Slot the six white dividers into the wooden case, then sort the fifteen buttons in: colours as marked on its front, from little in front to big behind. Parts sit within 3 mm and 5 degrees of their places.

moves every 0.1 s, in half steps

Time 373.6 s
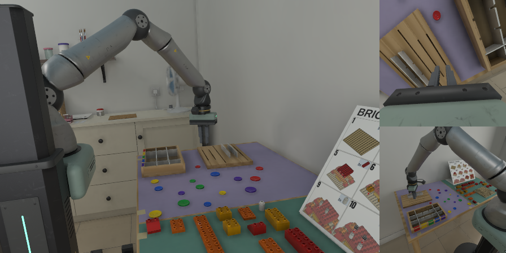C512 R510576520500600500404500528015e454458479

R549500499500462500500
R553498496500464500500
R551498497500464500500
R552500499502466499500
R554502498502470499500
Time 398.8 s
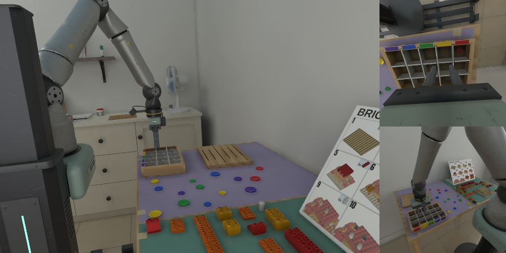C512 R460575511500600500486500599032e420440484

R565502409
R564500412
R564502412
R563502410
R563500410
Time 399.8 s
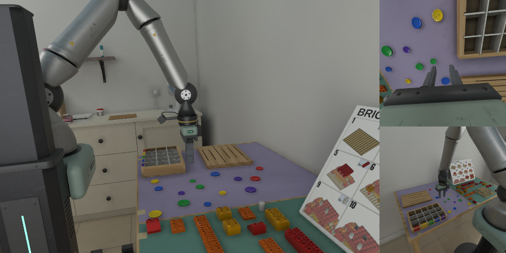C512 R495576462500600501485499599032e449439459

R563500410
R563500410
R564502412
R561506414
R557512419
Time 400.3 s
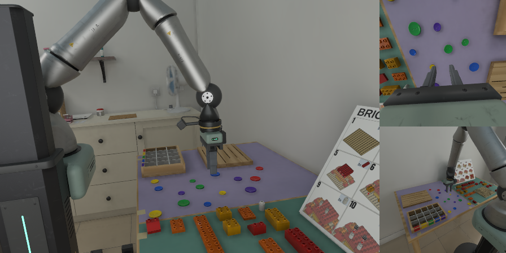C512 R512577438500600500485499599032e460443446

R546518439
R526524466
R510522486
hold
hold
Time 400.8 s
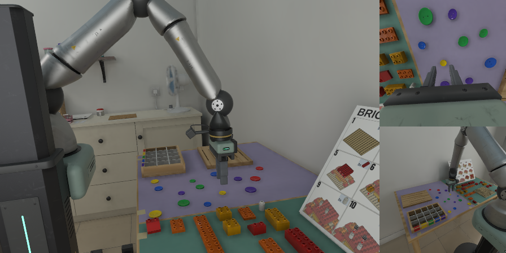C512 R517581431500600500485500599032e467448440

hold
hold
R500512500
R501526502
R501536502
R499538503
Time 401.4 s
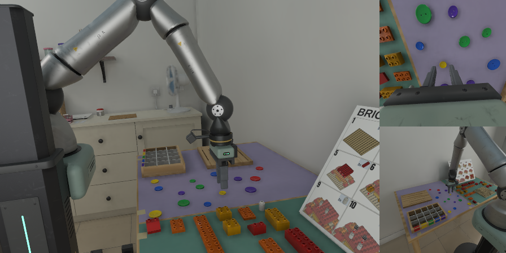C512 R517586431500600500485500599032e469451440

R498532501
R500524500
R500514500
hold
hold
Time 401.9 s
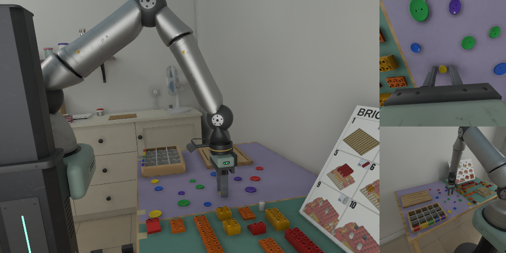C512 R517592432500600500486500599032e472455440

R500500500500500500483
hold
hold
hold
R500496500500500500494
R500482500
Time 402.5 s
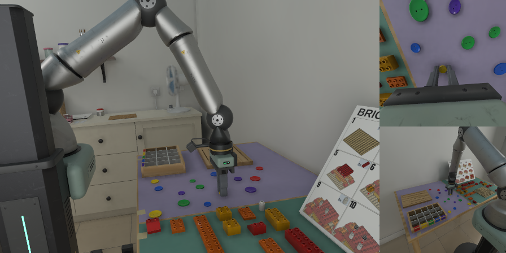C512 R517592432500600500486500599020e472455440

R498464501
R491442511
R480428525
R461442550
R444470571
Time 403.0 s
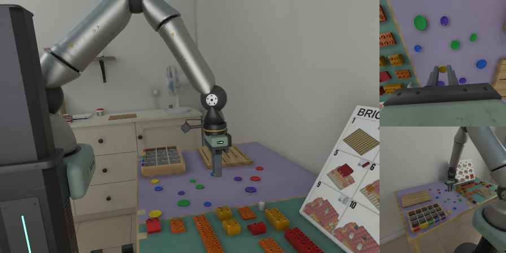C512 R512577437500600500486500599020e462444444

R435490583
R432498586
R432500586
R432500586
R430502587
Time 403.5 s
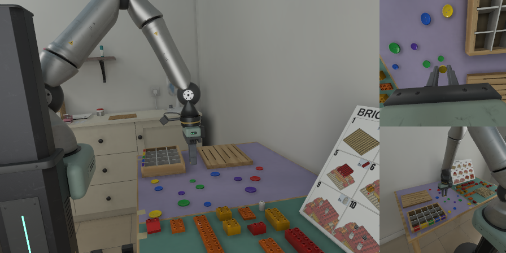C512 R494576461500600500486500599020e450438457

R432502586
R434500585
R432500583
R432502586
R432502586
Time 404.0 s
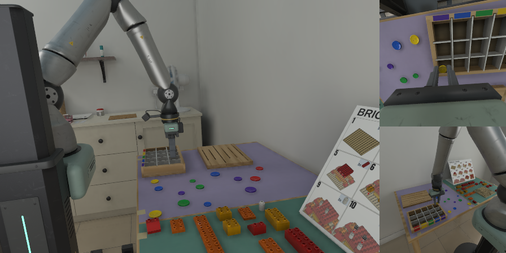C512 R475576484500600500486500599020e436437470

R432500586
R431500584
R432502583
R437504580
R447508569
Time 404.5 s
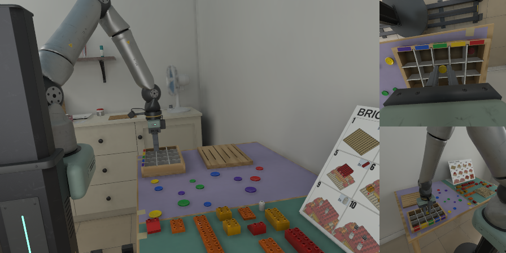C512 R457577507500600500486500599020e421439482

R458514552
R476524533
R489526517
R496518505
hold
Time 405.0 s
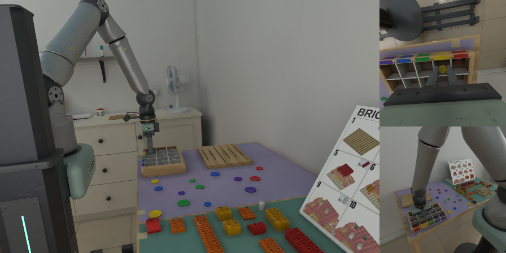C512 R451582515500600500486500599020e418443488

hold
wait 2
R499500498
R499506498
R500512500
R500520500
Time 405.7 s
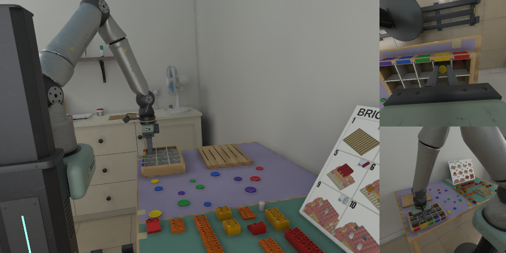C512 R450583515500600500486500599020e419444489

R500526500
R500524500
R500518500
R498510501
hold
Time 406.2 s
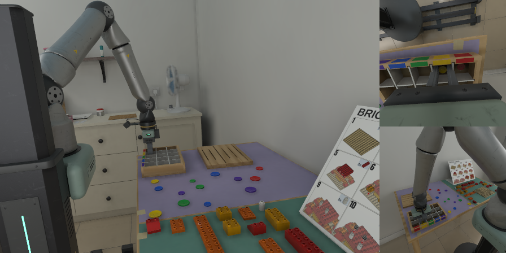C512 R450589515500600500486500599020e421447491

R500500500
hold
R500500500500500500510
R500500500500500500503
R500500500500500500493
hold
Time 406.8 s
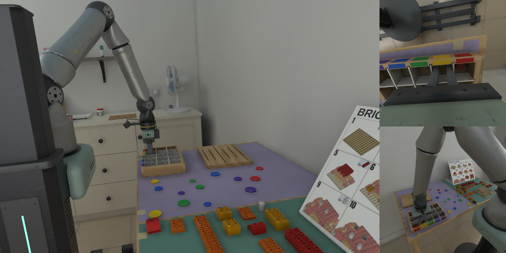C512 R450589515500600500486500599017e421447491

R500498500
R500484500
R500468500
R500452500
R504446495
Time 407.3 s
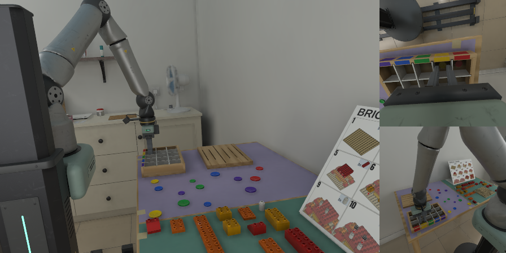C512 R450582515500600500486500599017e418443488

R518456476
R536472452500500500514
R551488433
R558498424
R561502419
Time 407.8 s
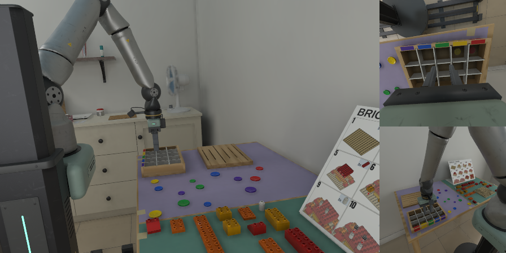C512 R460575501500600501486499599031e424437479

R563502420
R560502420
R560502420
R561502419
R561502419
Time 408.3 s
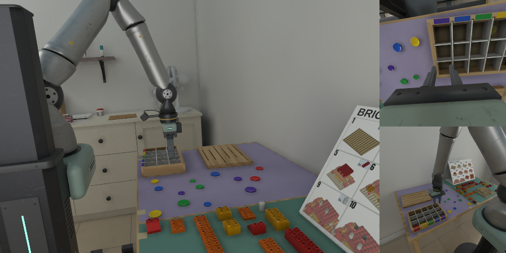C512 R477576479500600501486499599031e439436467

R563502420
R561504422
R555510428
R545518437
R531522460
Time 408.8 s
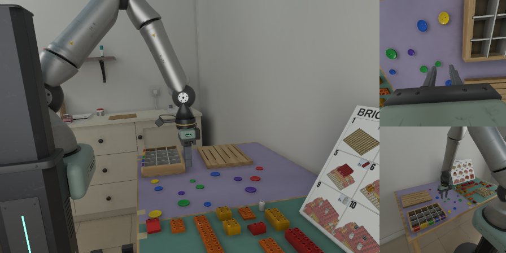C512 R493578459500600501486499599031e451439456

R514522481
R504514495
hold
hold
R500514500
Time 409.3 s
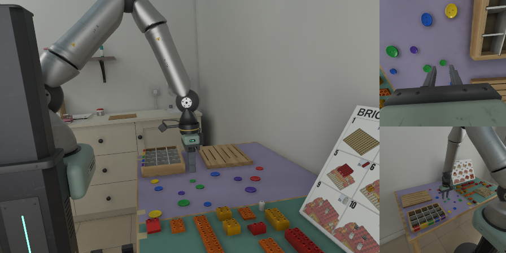C512 R494581456500600501485499599031e455441455

R500526500
R501534502
R499538503
R498534501
R500524500
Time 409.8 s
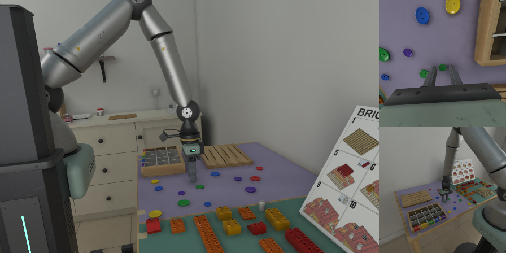C512 R494590457500600500486500599031e461447455

R500512500
hold
hold
R500500500500500500484
hold
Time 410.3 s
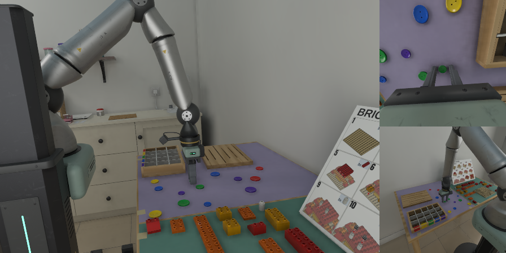C512 R494592457500600500485500599020e462448455

hold
hold
R500498500500500500494
R502486499
R500468500
R493446507
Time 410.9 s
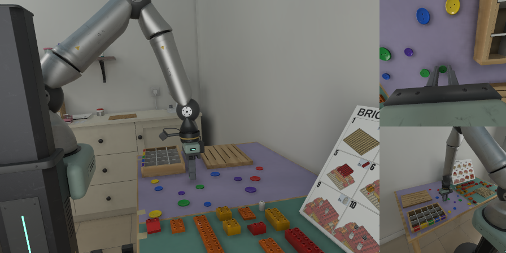C512 R494587457500600501486499599020e460446455

R485432517
R465442538
R448464559
R436484571
R431496574
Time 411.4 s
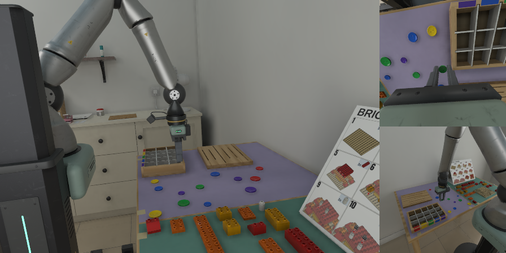C512 R482576471500600500486500599020e444436461

R431502574
R431502574
R432500576
R432502576
R435502572
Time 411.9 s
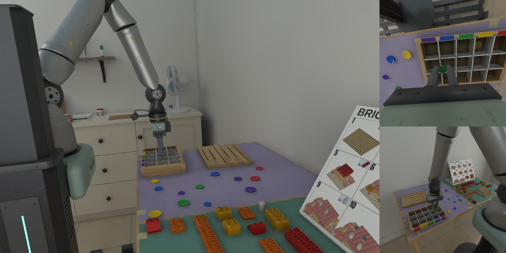C512 R463576491500600500486500599020e430435473

R439504567
R448510556
R460518545
R475524528
R489524512
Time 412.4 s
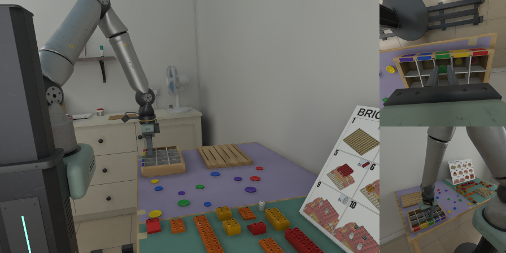C512 R452581503500600500486500599020e422439482

R498516504500500500500
hold
hold
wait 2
R498500501
R498504501
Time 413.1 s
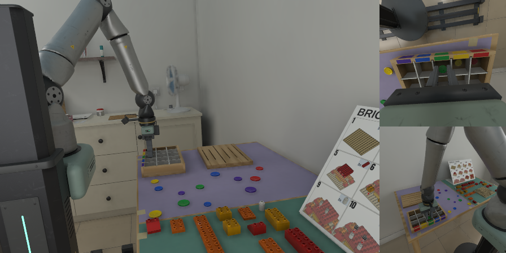C512 R452582504500600500486500599020e423440483

R500512500
R502520499
R500526500
R500524500
R500518500
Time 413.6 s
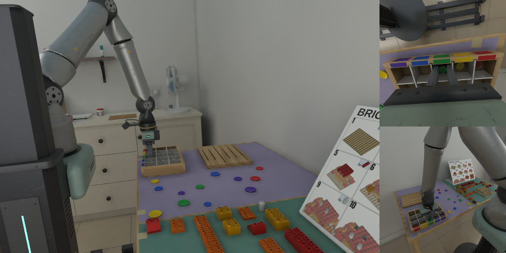C512 R452588503500600500486500599020e426444486

R500510500
hold
R500500500
hold
R500500500500500500510
R500500500500500500503
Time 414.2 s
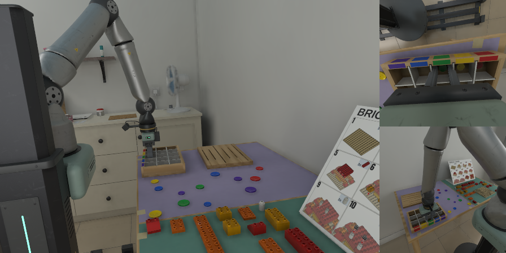C512 R452589503500600500486500599025e427445486

R500500500500500500493
hold
R500498500
R500484500
R500466500
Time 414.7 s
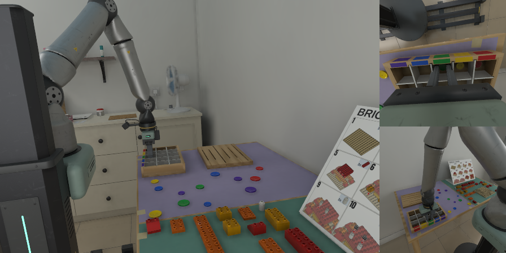C512 R452586503500600500486500599018e426444485

R500452500
R502446496
R517456472
R533474445500500500514
R548488423
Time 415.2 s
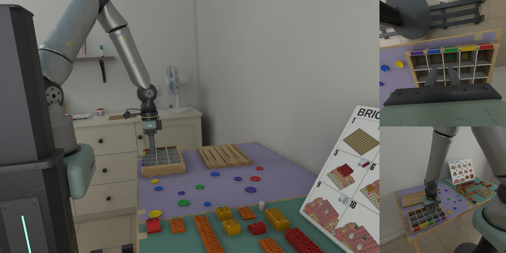C512 R457575495500600500485500599032e423435477

R553498413
R555502409
R555502409
R554502407
R555502406
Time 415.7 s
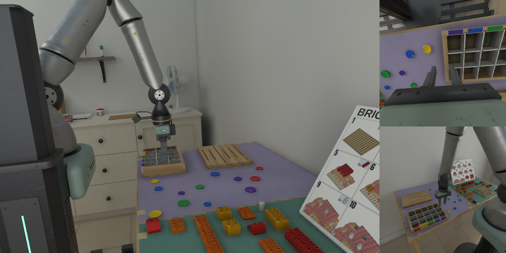C512 R472576470500600501485499599032e437433463

R556500408
R556500410
R556502408
R555502406
R555502409
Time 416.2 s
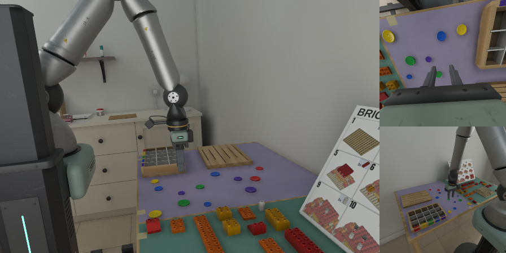C512 R487576445500600501485499599032e449434447

R555502409e535512458
R556502408e533514459
R554502412e531516453
R552508415
R544516425
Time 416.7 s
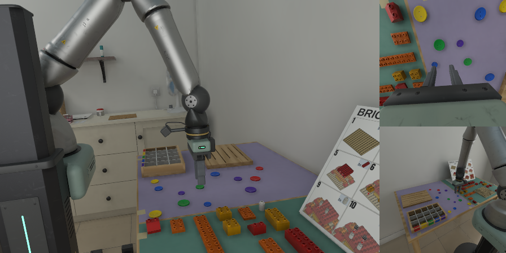C512 R502577420500600501485499599032e459439434

R530522451
R513524477
R506516494
hold
hold
R498500501
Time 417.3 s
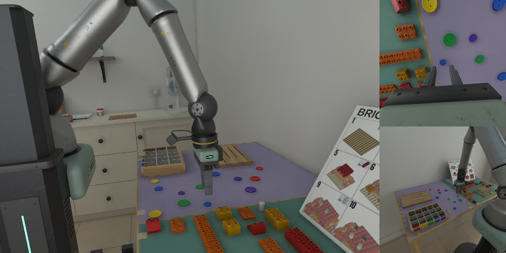C512 R505581416500600500485500599032e464443430

hold
hold
R500512500
R500526500
R500536500
R500538500
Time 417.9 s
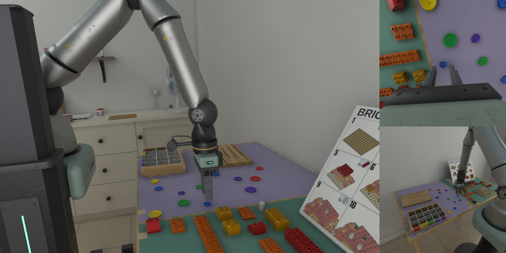C512 R505586416500600500486500599032e467446429

R500534500
R500524500
R500512500
hold
hold
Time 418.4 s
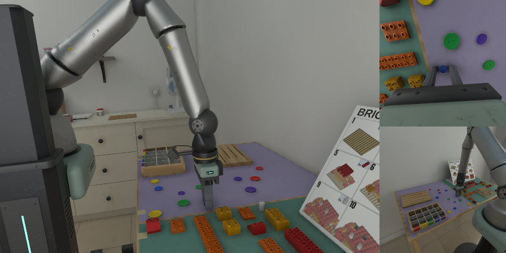C512 R505592416500600500485500599032e470450428

R498500501500500500483
hold
R500500500
hold
R500498500500500500494
R500484500
R499466503
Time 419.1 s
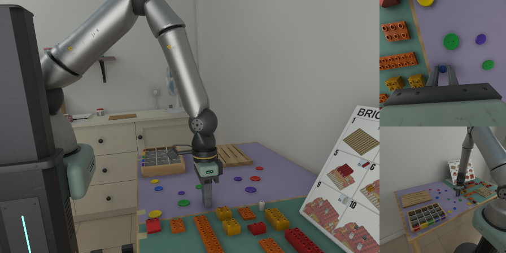C512 R505590416500600500485500599020e469449428

R494442509
R484428523
R465442549
R450468574
R444488585
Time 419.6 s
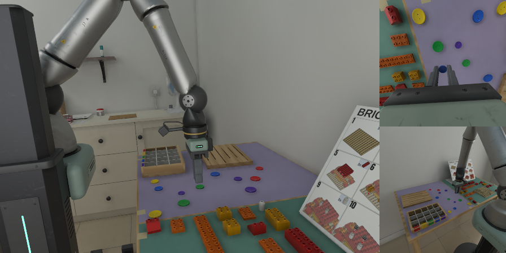C512 R498576426500600500485500599020e457437436

R442498586
R441502589
R441502589
R441500589
R440500587
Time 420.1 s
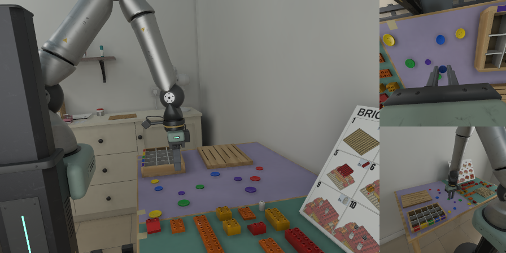C512 R482576450500600500486500599020e447434450

R440500587
R441502589
R441502589
R440500587
R444500585
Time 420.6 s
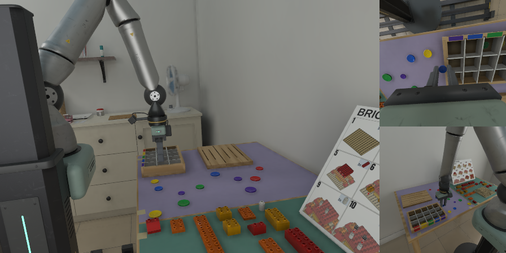C512 R465576474500600500486500599020e434433465

R446502581
R454510571
R464518555
R479524533
R489524517
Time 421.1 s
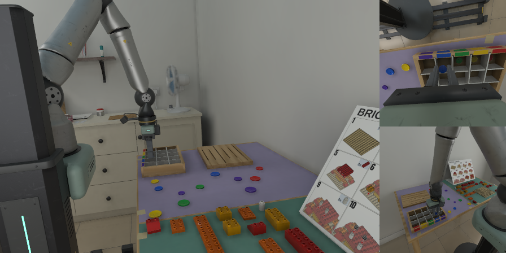C512 R454580491500600500485500599020e426436477

R496516505
hold
hold
hold
R502502499
hold
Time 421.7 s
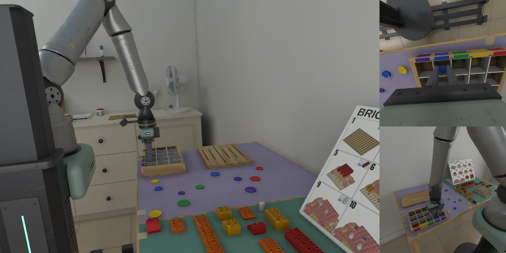C512 R454582492500600500485500599020e427438478

R500506500
R500512500
R502520499
R500526500
R498524501
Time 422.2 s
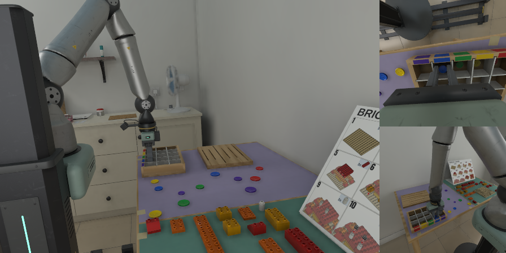C512 R454586492500600500486500599020e431441479

R501518502
R500510500
hold
hold
R500500500500500500510
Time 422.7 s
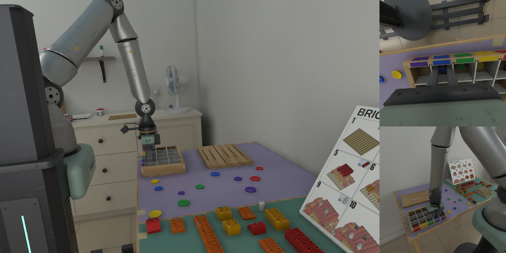C512 R454589492500600500485500599020e433442480

R500500500500500500503
R500500500500500500493
hold
R500498500
R500484500
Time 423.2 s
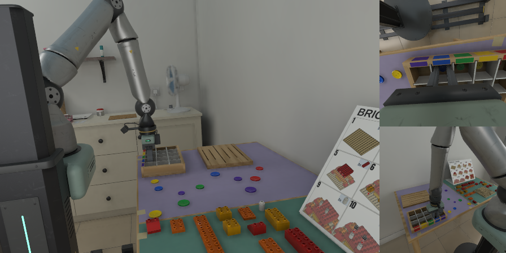C512 R454588492500600500485500599018e433442480

R500466500
R500452500
R502446496
R515456471
R530472444498500501514
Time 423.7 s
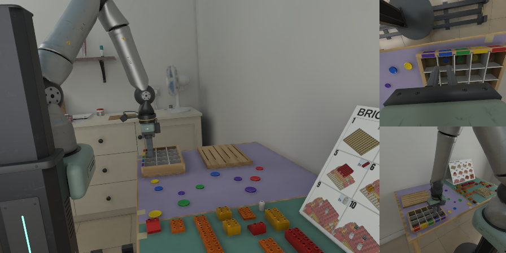C512 R456576488500600500485500599018e425434474

R543488424
R550498412500500500500
R553502410
R552504408
R550504409
